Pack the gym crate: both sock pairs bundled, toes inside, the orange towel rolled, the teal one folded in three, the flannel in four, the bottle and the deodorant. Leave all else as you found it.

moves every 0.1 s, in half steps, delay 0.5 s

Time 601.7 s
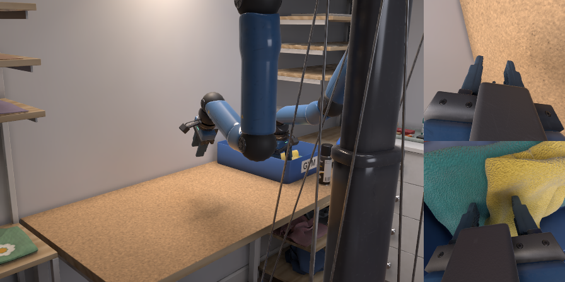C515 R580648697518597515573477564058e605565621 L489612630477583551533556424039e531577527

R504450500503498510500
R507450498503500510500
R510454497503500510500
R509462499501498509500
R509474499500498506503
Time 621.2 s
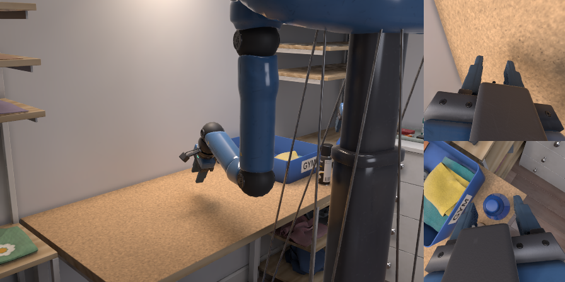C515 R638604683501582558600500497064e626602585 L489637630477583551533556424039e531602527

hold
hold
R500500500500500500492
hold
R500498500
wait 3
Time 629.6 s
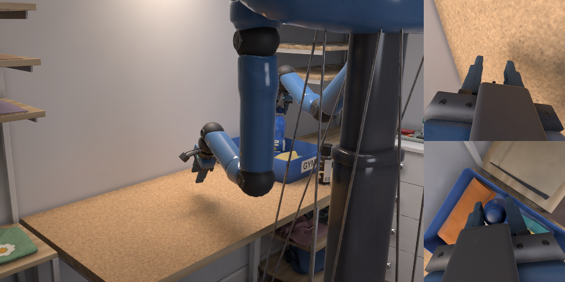C515 R580599748501582557600500498039e604575642 L489637630477583551533556424039e531602527

R499506497
R499506497
R501506498
R501506498
R501504498
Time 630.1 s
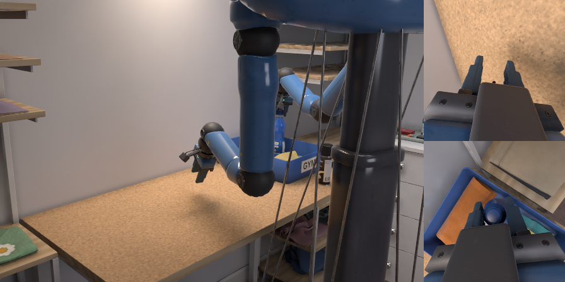C515 R580602748502582558600500497039e605575641 L489637630477583551533556424039e531602527

R500502496
hold
hold
hold
R500496500
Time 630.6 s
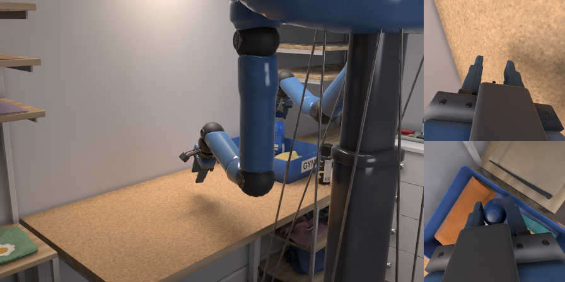C515 R580605748502582558600500497039e605576641 L489637630477583551533556424039e531602527

hold
R499496502
R499498502
hold
R500498500
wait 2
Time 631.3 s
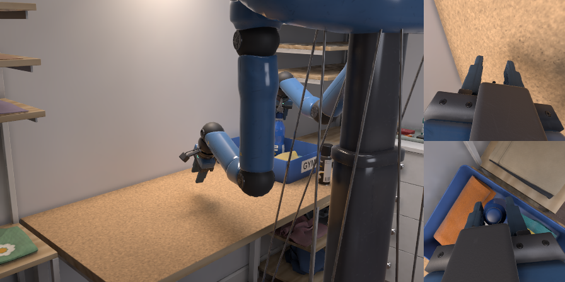C515 R580605748502582558600500497039e605576641 L489637630477583551533556424039e531602527

hold
R498494499
R495494502
R492494505
R491496507
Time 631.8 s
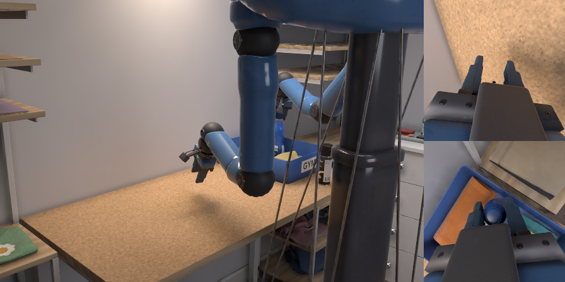C515 R580606749502582558600500497039e605576641 L489637630477583551533555424039e531602527

R491496507500498500500
R488494508
R488494508
R491496507
R491496507
R488494508
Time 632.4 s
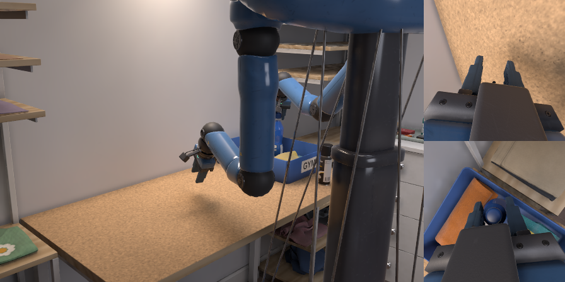C515 R578606750502582557600500497039e604574642 L489637630477583551533556424039e531602527

R488494508
R491496507
R491494507
R491494507
R493494506
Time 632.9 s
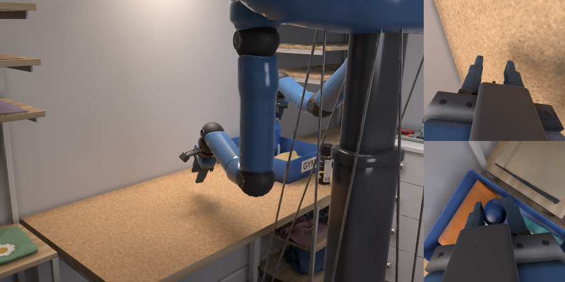C515 R575606753501582558600500498039e602571645 L489637630477583551533556424039e531602527

R494496504
hold
hold
hold
hold
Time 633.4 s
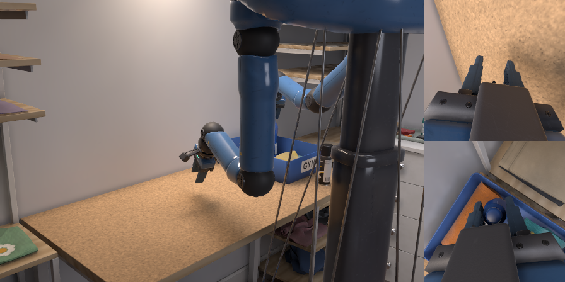C515 R572606756501582557600500498039e600567648 L489637630477583551533556424039e531602527

R501496498
hold
R501498498
R501498498
R501498498
R501498498
hold
R501498498
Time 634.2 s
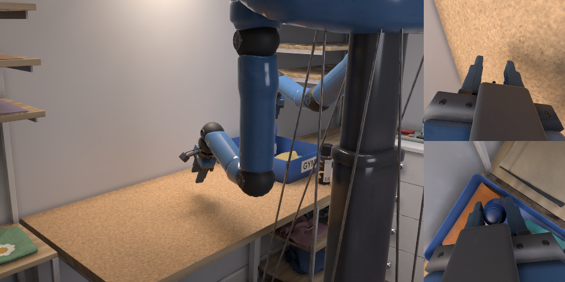C515 R572606757501582557600500498039e600566648 L489637630477583551533556424039e531602527

R501500498
hold
R501502498
hold
R500496500
hold
R500496500
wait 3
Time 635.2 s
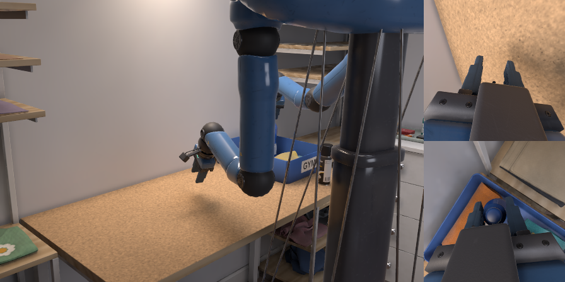C515 R572606756501582558600500498039e600566648 L489637630477583551533556424039e531602527

R500498500
hold
hold
R501502498500500500510
R501502498500500500505
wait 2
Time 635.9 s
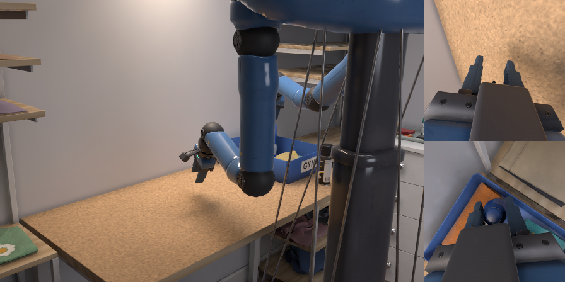C515 R572606756501582557600500498039e600566648 L489637630477583551533556424039e531602527

hold
hold
R500498500500500500506
hold
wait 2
R500500500500500500506
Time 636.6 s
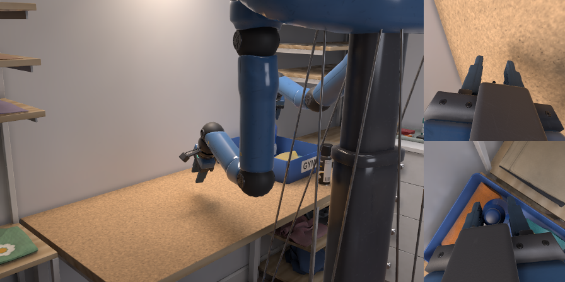C515 R572607756501582557600500498044e600566648 L489637630477583551533556424039e531602527

hold
R500498500500500500506
hold
hold
hold
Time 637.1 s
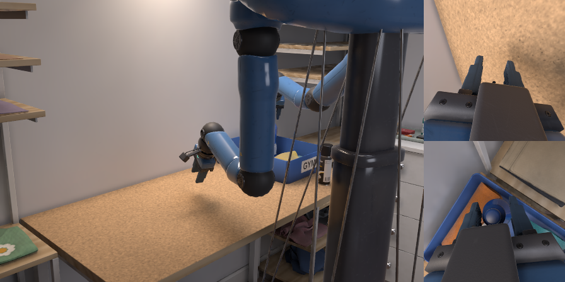C515 R572607756501582557600500498050e600566648 L489637630477583551533556424039e531602527

hold
hold
R500502500
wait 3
R500478489
R498456478500500500504
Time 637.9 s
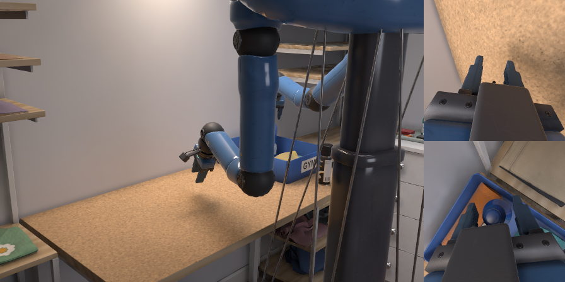C515 R572607756501582557600500498062e600566648 L489637630477583551533556424039e531602527

R499448463
R502450449500500500505
R511472436498500499500
R521494429496500499500
R531508424
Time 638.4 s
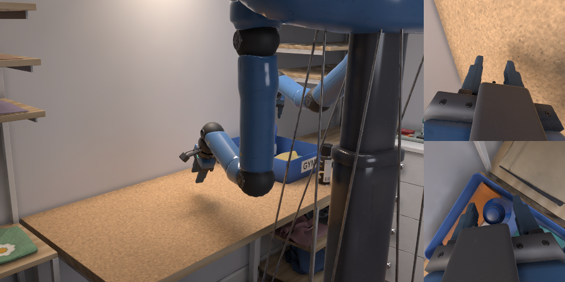C515 R572604755501582557600500498062e600567648 L489637630477583551533556424039e531602527

R538510418496500500500
R544512412
R547512411496502499503
R547512411496502499500
R545512415496500500500
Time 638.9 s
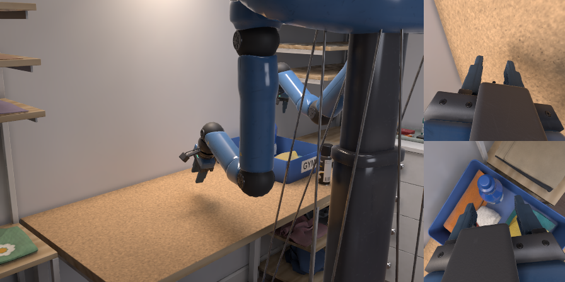C515 R575596739501582557600500498067e602577639 L489637630477583551533556424039e531602527

R545512416494500500500
R544512418
R545510421496500500500
R545510421496500500500
R545512421
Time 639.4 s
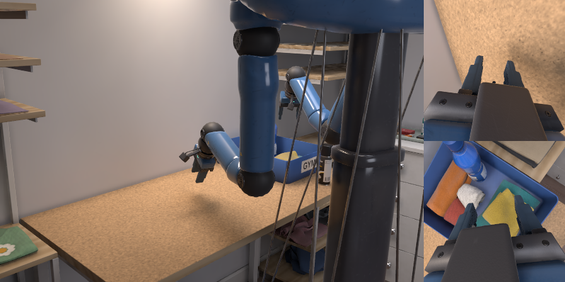C515 R587599715502584554600500497069e610591622 L489637630477583551533556424039e531602527

R547514422496500499500
R547514422494500498500
R546516423
R545524427496500500500
R543530431
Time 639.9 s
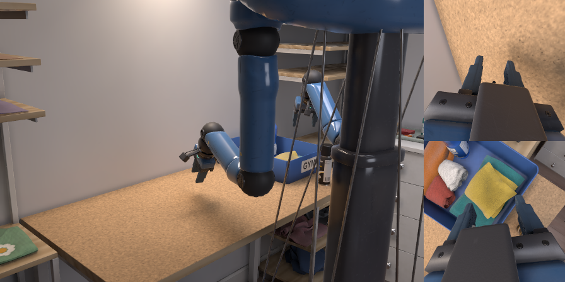C515 R599601693501586551600500498070e618598605 L489637630477583551533556424039e531602527

R536526445
R525522462498502499500
R513514482
R504504495498500499500
hold
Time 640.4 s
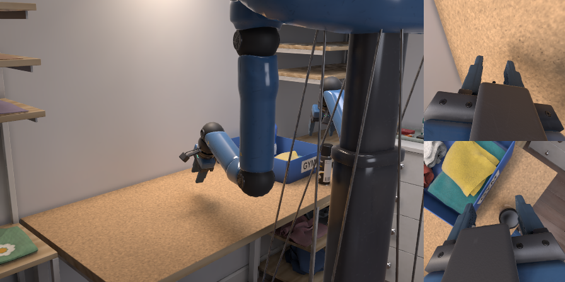C515 R611607672501588548600500498070e625602583 L489637630477583551533556424039e531602527

hold
R500510500
R500522500500500500497
R500534500
R500544500499500502500
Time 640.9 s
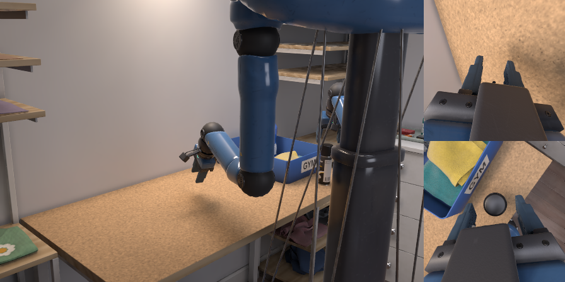C515 R616611665502588547600499497070e628601571 L489637630477583551533556424039e531602527

R500546504
R501542509
R501532513
R501522513
R499510508
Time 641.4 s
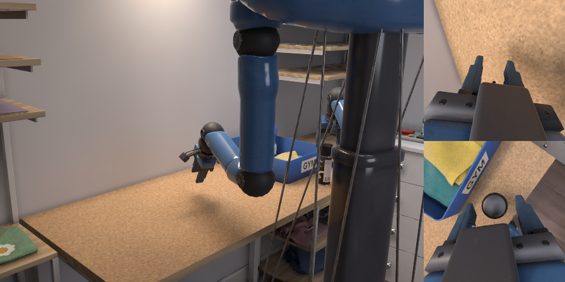C515 R616616665502588547600499497070e628601569 L489637630477583551533556424039e531602527

hold
hold
hold
R500500500500500500496
hold
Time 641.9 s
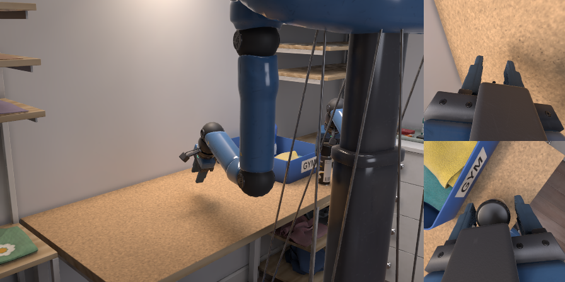C515 R616626668501588547600500497067e628601567 L489637630477583551533556424039e531602527

R500500500500500500496
hold
R501498498500500500495
hold
R500500500
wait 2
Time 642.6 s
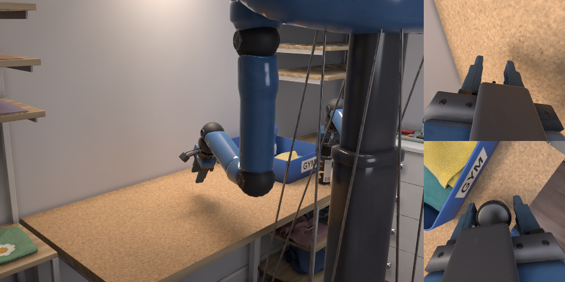C515 R616626668501588547600500497063e628601567 L489637630477583551533556424039e531602527

hold
R500500500500500500496
hold
R500498500500500500496
hold
R500498500500500500496
hold
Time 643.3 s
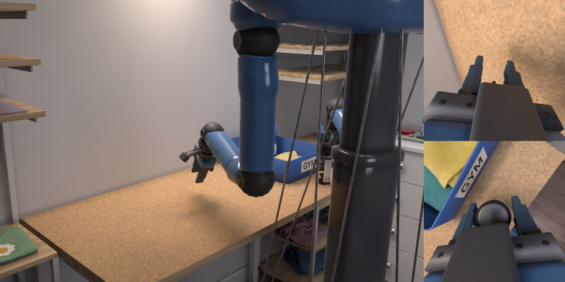C515 R616626668501588547600500497058e628601567 L489637630477583551533556424039e531602527

R500498500500500500496
R500500500500500500505
hold
R501498498
hold
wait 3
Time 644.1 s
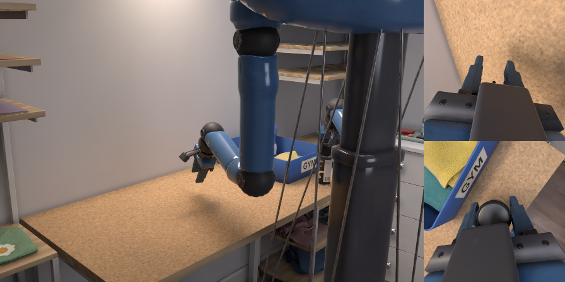C515 R616626668501588547600500497051e628601567 L489637630477583551533556424039e531602527

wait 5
R500484500
R500466500
R499448502
R499434502
R498424506503500499500
R496422511503498499500
R491424518502496501500
R487432527502496501500
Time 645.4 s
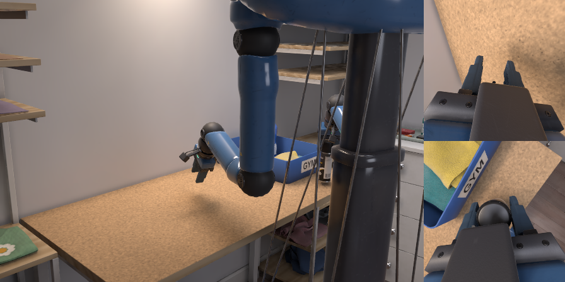C515 R616621668501589546600500497051e628601568 L489637630477583551533556424039e531602527

R485452535500494500500
R483472540500490500500
R478486552502486501500
R475492561502486501500
R470494568500484500500
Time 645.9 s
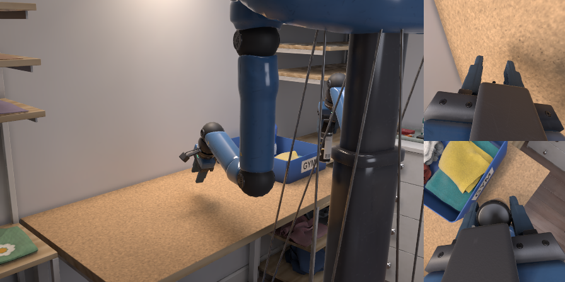C515 R615601671500588548600500499051e626602582 L489637630477583551533556424039e531602527

R469494572500484500500
R469496572502484501500
R467498569502484501500
R467498564500484500500
R467498564500484500500
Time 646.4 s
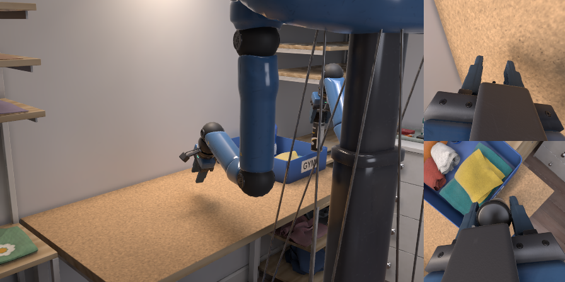C515 R609595685495588548599500510051e622600599 L489637630477583551533556424039e531602527

R466500566500484500500
R466502566500484500500
R466504566500484500500
R465504564500484500500
R467506560500484500500
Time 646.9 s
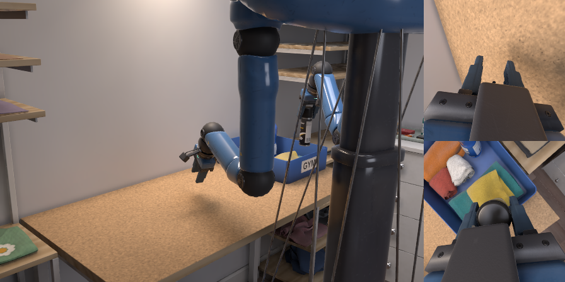C515 R600595705488588546597500525051e619595616 L489637630477583551533556424039e531602527

R468506556500484500500
R469508553500484500500
R471514549500486500500
R475532544502490501500
R477546538503494499500
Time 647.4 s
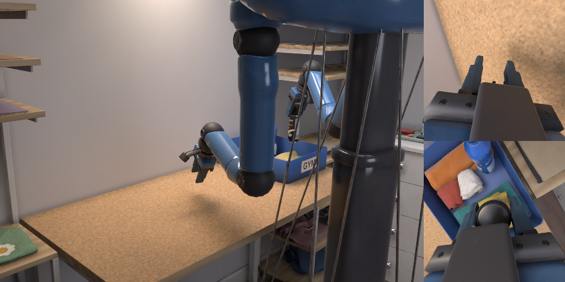C515 R590596723481588543592500540051e616587630 L489637630477583551533556424039e531602527

R482544530
R488534519500498500500
R493518508
R497506501
R501500498
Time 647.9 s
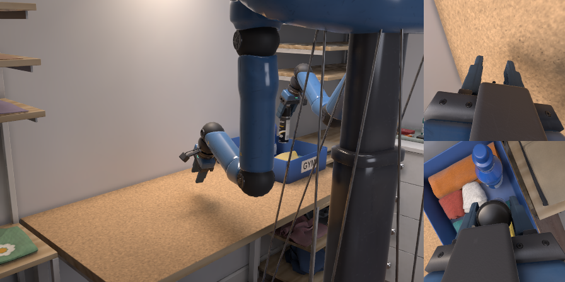C515 R583602737476588540586500551051e613579640 L489637630477583551533556424039e531602527

hold
hold
R500506500
R501514503
R503522503
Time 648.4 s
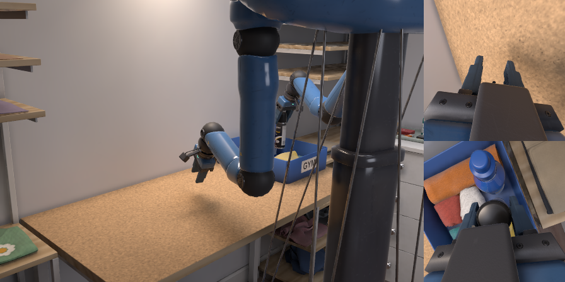C515 R580608741476588540585500552051e612577642 L489637630477583551533556424039e531602527

R503528503
R501532503
R500532500
R500532500
R500532500
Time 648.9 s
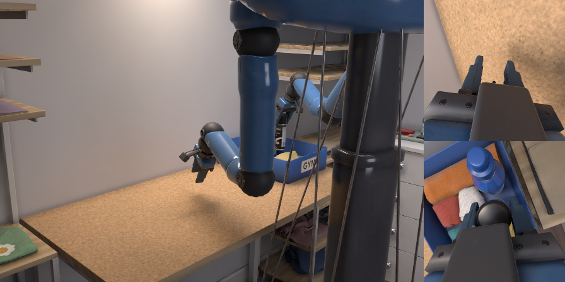C515 R580611741476588540585500552051e612577642 L489637630477583551533556424039e531602527

R501524498
R501516498
R500508500
hold
hold
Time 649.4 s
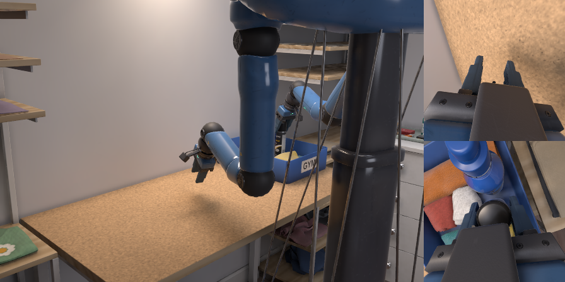C515 R581620742476588540585500552051e612578641 L489637630477583551533556424039e531602527

hold
R501498498
R501500498
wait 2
R500500500
R500502500
hold
